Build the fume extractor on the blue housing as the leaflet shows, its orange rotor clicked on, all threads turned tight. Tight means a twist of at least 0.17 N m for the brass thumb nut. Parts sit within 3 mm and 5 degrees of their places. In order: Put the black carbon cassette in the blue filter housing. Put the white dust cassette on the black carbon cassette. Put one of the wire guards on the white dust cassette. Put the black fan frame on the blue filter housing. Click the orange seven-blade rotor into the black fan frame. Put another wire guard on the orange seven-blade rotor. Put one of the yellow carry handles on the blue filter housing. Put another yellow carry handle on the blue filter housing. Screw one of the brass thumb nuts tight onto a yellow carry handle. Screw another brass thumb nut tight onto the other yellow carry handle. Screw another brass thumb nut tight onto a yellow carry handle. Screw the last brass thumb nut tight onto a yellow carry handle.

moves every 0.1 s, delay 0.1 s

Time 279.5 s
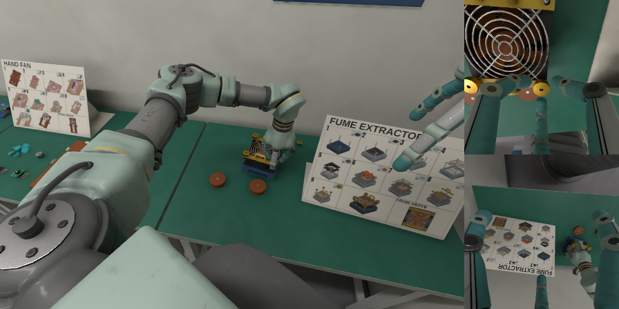C547 R577553303500600500421500562142t500418647i571541647m429541647e613512245 L538636371500600499598500520034t500525647i522488647m478487647e471560355 E538546

hold
hold
Lt500496500i496502500m503502500
L499498499t500495500m504503500
Lt500495500i495502500
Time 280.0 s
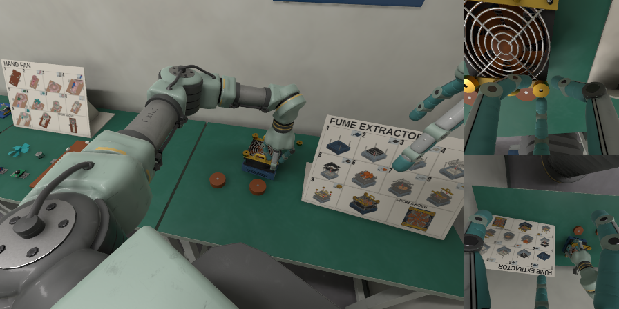C547 R577553303500600500421500562142t500418647i571541647m429541647e613512245 L538637371500600499598500521029t500522647i520489647m480488647e471560355 E538546

Lt500495500i495503500m504502500
Lt500495500i496503500m504502500
Lt500500499i496503500m504502500
Lt500501500i500500499m504502500
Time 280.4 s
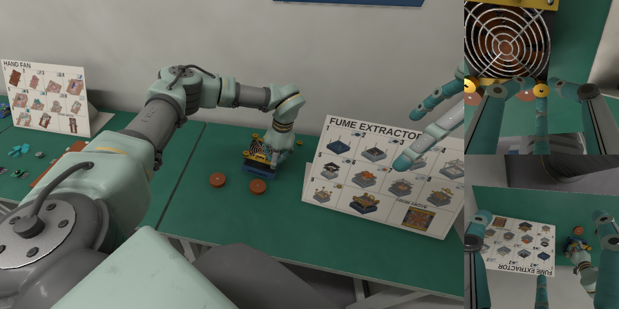C547 R577553303500600500421500562142t500418647i571541647m429541647e613512245 L538636371500600499598500521022t500519647i516491647m484491647e471560355 E538546

Lt500496498i495503497m503502498
Lt500489496i489507494m510506494
Lt500486494i485509492m513507492
L500498498501502500500t500487495i486508493
L500498498501516500500t500488495
L499498498500531500500
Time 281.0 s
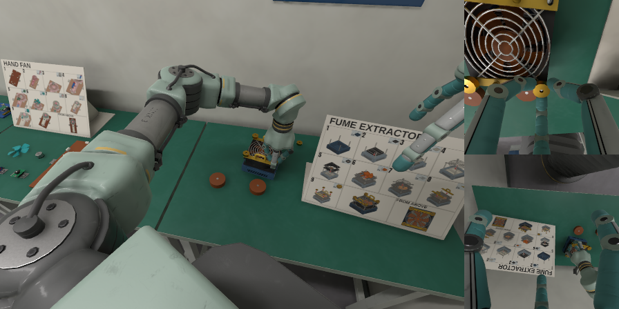C547 R577553303500600500421500562142t500418647i571541647m429541647e613512245 L538637371500600500598500519019t500517646i515491646m485491646e471560355 E538546

L499498498500543500500
L499498498500545500500i487510493m514506493
L500498498500533500500i489512493m514503494
L500498498500518500500t500488494i489515492m517502492
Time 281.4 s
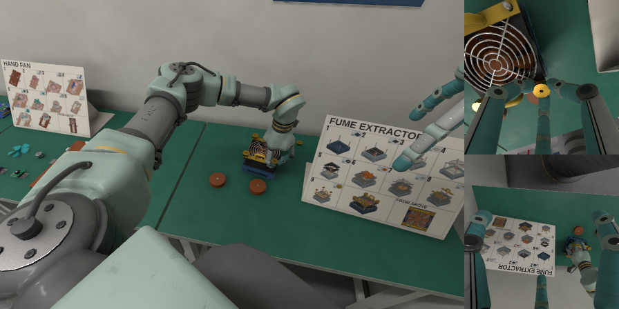C547 R577553303500600500421500562142t500418647i571541647m429541647e613512245 L537637371500600500595500470018t500517646i512488646m483496645e471558355 E538546

Lt500486493i488517490m520501491
Lt500485493i487519489m522501490
Li487520489
Li487521489m522500490
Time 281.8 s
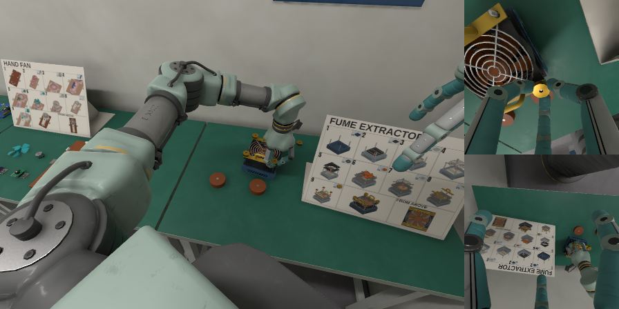C547 R577553303500600500421500562142t500418647i571541647m429541647e613512245 L538637371500600500594500465018t500516646i512487646m484496645e471558355 E538546

L499498499i488521489m522499490
hold
L498497499i488522489m523498490
hold
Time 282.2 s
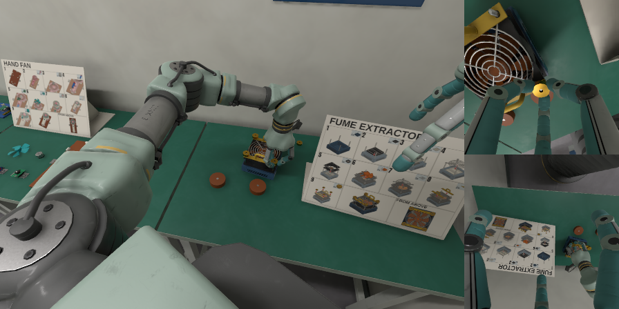C547 R577553303500600500421500562142t500418647i571541647m429541647e613512245 L537637371500600500594500465017t500516646i513488646m484495645e471558355 E538546

hold
Li487522488m522498490
hold
hold
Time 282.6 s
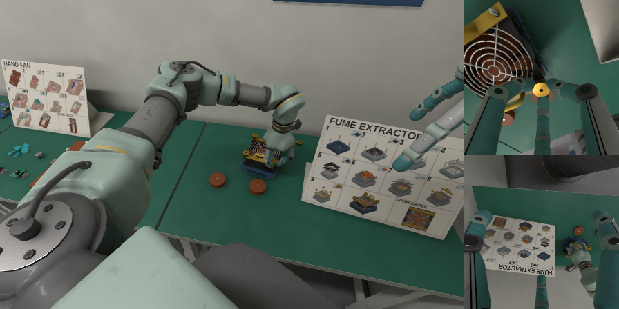C547 R577553303500600500421500562142t500418647i571541647m429541647e613512245 L537636371500600500594500465017t500517647i514490647m485494645e471558355 E538546

L499498500500518500500t499485492m522497490
L499498500500532500500
L499497500500531500500t499485492i487522488m522497491
hold
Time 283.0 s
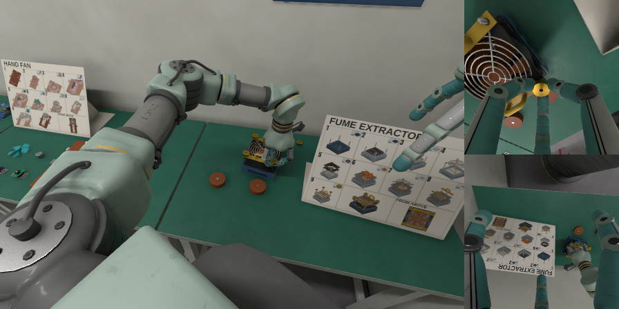C547 R577553303500600500421500562142t500418647i571541647m429541647e613512245 L537637371500600499582500443018t500517646i514490647m485494645e471557355 E538546

hold
hold
hold
L500498499501517500500
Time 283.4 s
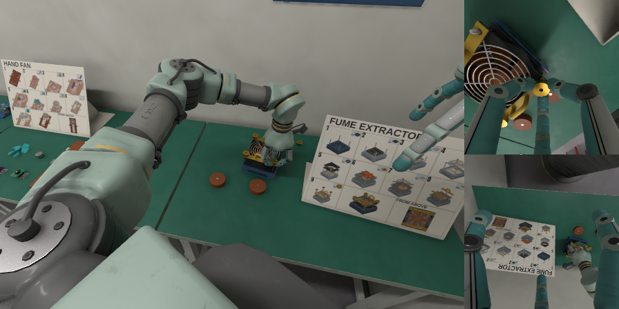C547 R577553303500600500421500562142t500418647i571541647m429541647e613512245 L537636371500600499579500439018t500517647i515490647m485494646e471557355 E538546

L500498499501531500500
L500498499500530500500
hold
hold
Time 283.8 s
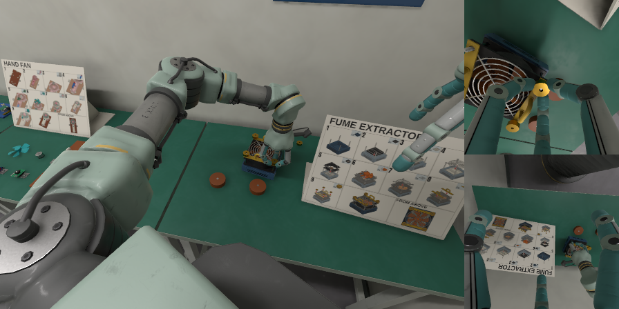C547 R577553303500600500421500562142t500418647i571541647m429541647e613512245 L537637371500600499560500420018t500517646i515490647m485494646e472556355 E538546

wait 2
L500496499t499488495i487514491m516501493
L500495499t500496498i496506497m506500498
L500491499t500501500i501500500m500499500
L499486499501500500500t500502500i503500500m499498500
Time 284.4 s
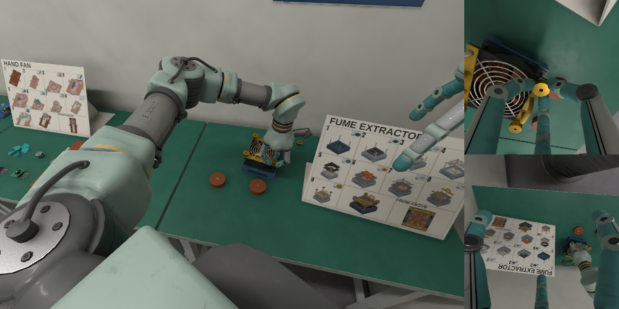C547 R577553303500600500421500562142t500418647i571541647m429541647e613512245 L537636371500600499558500419019t500517647i514489647m484495646e472555355 E538546

L499478501501495500500t500503500i503499500m498497500
L499473503500487500500t500504500i504498500m497497500
L500472508500475500500t500506500i505498500m495496500
L500472512500463500500m496496500
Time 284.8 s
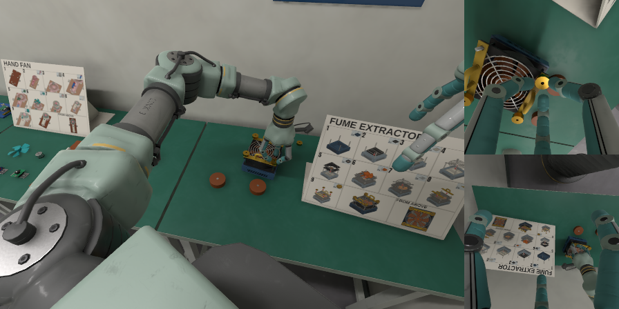C547 R577553303500600500421500562142t500418647i571541647m429541647e613512245 L537629372500600500565500424026t500521647i518488647m481492646e471551355 E538546

L500474516500452500500m498496500
L500476519500445500500
L500479520500440500500
L500481521500438500500
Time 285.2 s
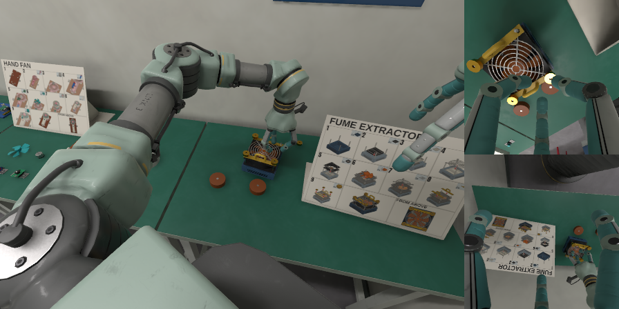C547 R577553303500600500421500562142t500418647i571541647m429541647e613512245 L537621378500600500595500470034t500525647i521487647m479488646e472548355 E538546

L500484521500437500500
L500487521500437500500
L500491519500442500500
L500496516500449500500
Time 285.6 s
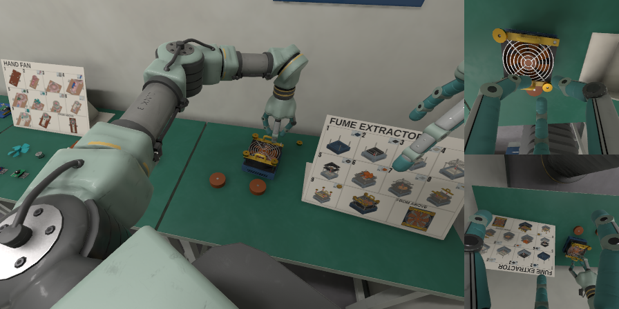C547 R577553303500600500421500562142t500418647i571541647m429541647e613512245 L537616386500600500591500541034t500525647i521487647m479488646e474548355 E538546

L500502511500462500500
L499506507501474500500
L499505503501486500500
hold
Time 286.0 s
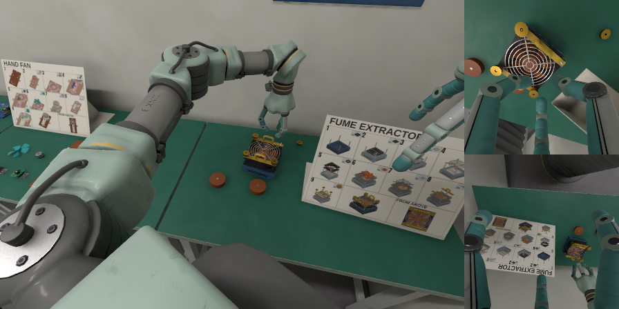C547 R577553303500600500421500562142t500418647i571541647m429541647e613512245 L537617390500600500565500576034t500525647i521487647m479488646e476550355 E538546

L500500499500498500500
hold
hold
L500498498
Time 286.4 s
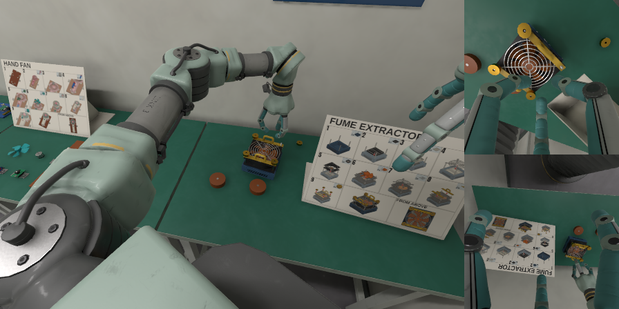C547 R577553303500600500421500562142t500418647i571541647m429541647e613512245 L537618391500600500563500578034t500525647i521487647m479488646e476551355 E538546

L499498498
L497498498 B500500499
L495498499500499500500 B501500497
L493498499 B501500495
L491498499500498500500 B501500494
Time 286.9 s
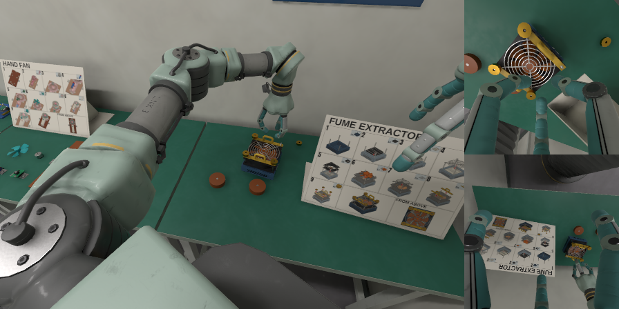C547 R577553303500600500421500562142t500418647i571541647m429541647e613512245 L537618391500600500562500578034t500525647i521487647m479488646e476551355 E538546

L488499499 B502500492
L485498499501498500500 B502500491
L484498499500497500500 B502500490
L481498499500497500500e485505502 B502501488
